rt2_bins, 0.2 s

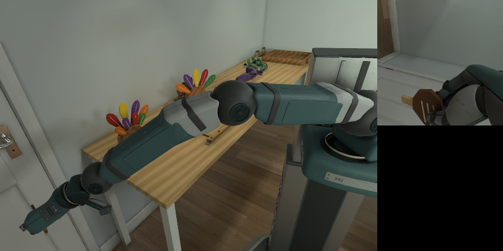R 468 -748 156, -17 -78 -60, 97 -24 3, 2, tips 15 37 125, 24 55 125, 7 52 125. Base. Camera 667 -202 653, -78 -35 -52, -36 93 -7

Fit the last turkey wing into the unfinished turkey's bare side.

0 128 128 128 128 128 128 255 128 128 128 128 128 128 128 128 128 85 128 131
